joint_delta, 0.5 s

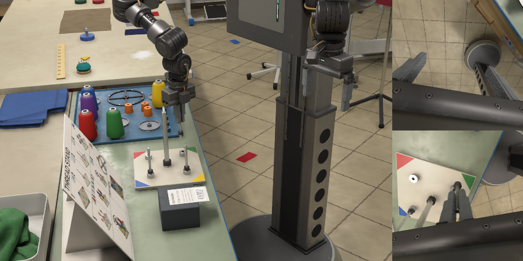R joints 85 14 -114 115 -69 -15 98, 396 -116 138, -1 -1 -100, -100 -1 1, 7. L joints -14 124 12 125 -66 24 138, 367 478 411, 0 0 -100, 0 -100 0, 110. Torso joints 893. Base. Camera 1359 1268 984, -53 -71 -47, -79 61 -3

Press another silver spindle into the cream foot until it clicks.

R473449498407516506463493 L501500500500500501499500 B500500500
